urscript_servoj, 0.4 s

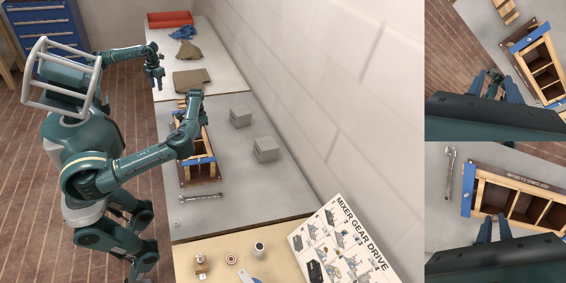R joints 100 0 -95 68 -79 89 -134, 492 59 218, 1 0 -100, -37 93 0, 16. L joints 134 78 -115 108 -77 104 64, 377 405 296, 1 2 -100, 56 -83 -1, 42. Torso joints 419. Base. Camera 223 -883 1065, 25 69 -68, 94 -34 1
servoj([1.7425, 0.0009, -1.6538, 1.1786, -1.3864, 1.5610, -2.3458]) # right
rq_move(218) # right
servoj([2.3330, 1.3639, -2.0028, 1.8887, -1.3479, 1.8237, 1.1143]) # left
rq_move(157) # left
set_torso([0.419])
set_base([0.000, 0.000, 0.0000])

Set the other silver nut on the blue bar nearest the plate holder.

servoj([1.7422, -0.0008, -1.6540, 1.1763, -1.3863, 1.5619, -2.3466]) # right
rq_move(254) # right
set_base([-0.022, 0.003, -0.2309])
